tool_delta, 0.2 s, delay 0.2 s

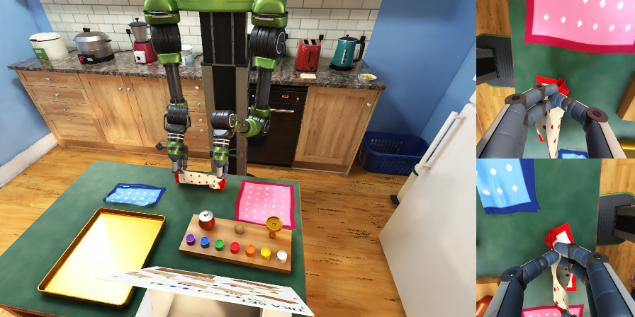R -241 651 718, 0 100 0, 16 0 99, 0, tips 0 -4 141, 12 7 144, -12 7 144. L -68 661 695, 0 100 0, -15 0 -99, 0, tips 0 1 141, 12 -5 145, -12 -2 144. Base. Camera 1534, 0 63 78, 100 0 0

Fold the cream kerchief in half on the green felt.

R500474517500500500501t500515492i500485493m500485493 L500526516500500500500t500484491i500517491m500513494 B500500500
